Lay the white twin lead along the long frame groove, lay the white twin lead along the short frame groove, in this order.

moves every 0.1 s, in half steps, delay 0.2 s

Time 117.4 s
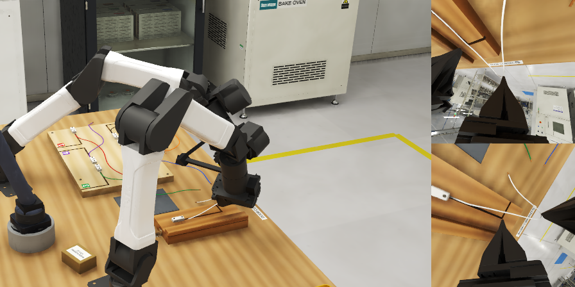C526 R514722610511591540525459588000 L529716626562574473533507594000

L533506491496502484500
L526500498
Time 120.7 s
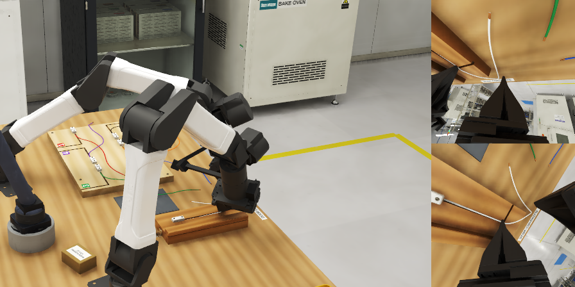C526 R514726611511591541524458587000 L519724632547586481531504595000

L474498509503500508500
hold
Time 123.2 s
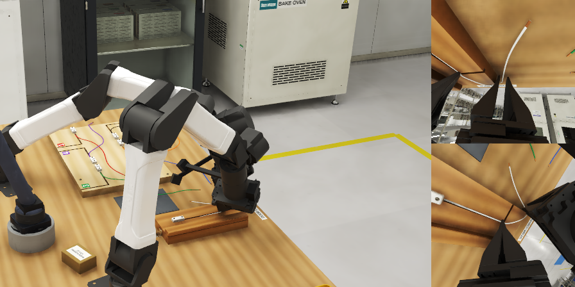C526 R514726611511591541524458587000 L522728627550587497510498599014

hold
L498526494
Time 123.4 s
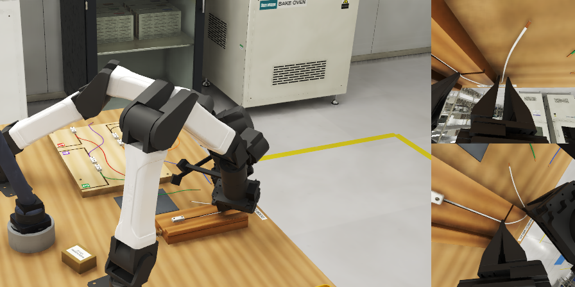C526 R514726611511591541524458587000 L522728627550587497510498599014

hold
hold
L499524498501500504486
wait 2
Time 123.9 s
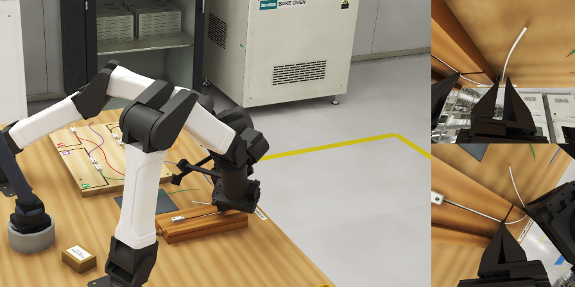C526 R514726611511591541524458587000 L522728627550587497510498599014

L496526498
hold
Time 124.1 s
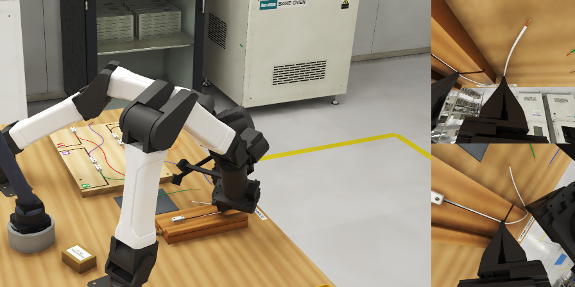C526 R514726611511591541524458587000 L522728627550587497510497599000

hold
L495522496
L494510499
L494496502
L492478503
L494470509
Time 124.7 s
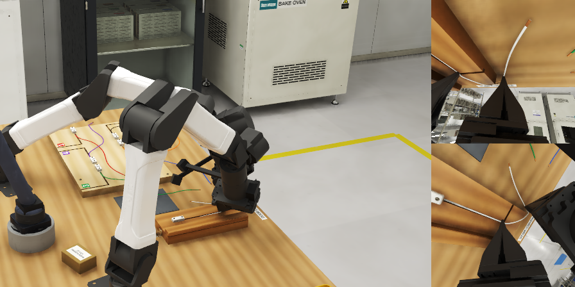C526 R514726611511591541524458587000 L522728627549587497510497599000

L493472515
L493476515
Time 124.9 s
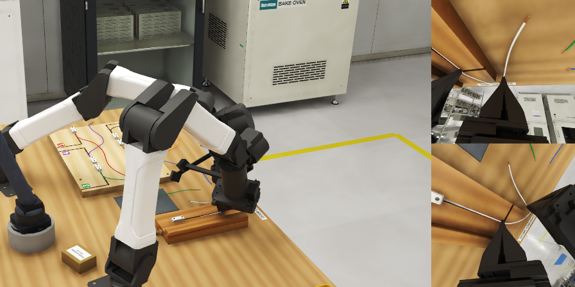C526 R514726611511591541524458587000 L521725628549587497510497599000

L497478510
hold
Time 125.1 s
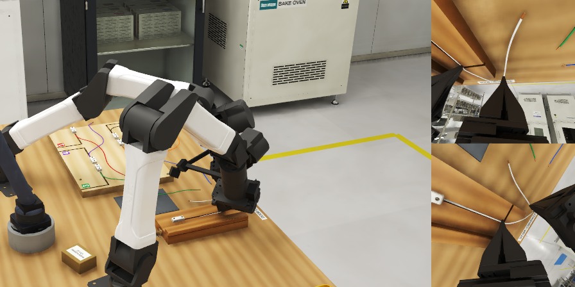C526 R514726611511591541524458587000 L520724629547588497511497599000

hold
hold
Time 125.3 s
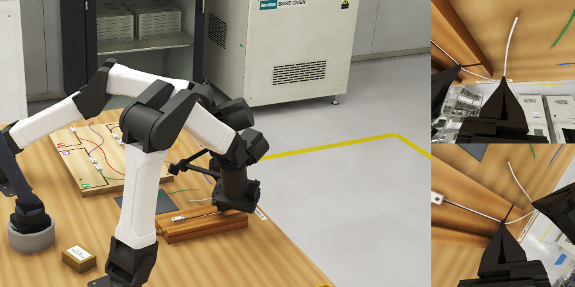C526 R514726611511591541524458587000 L520723630547588497510497599000

L501488509495502496500
L497486517490506497500
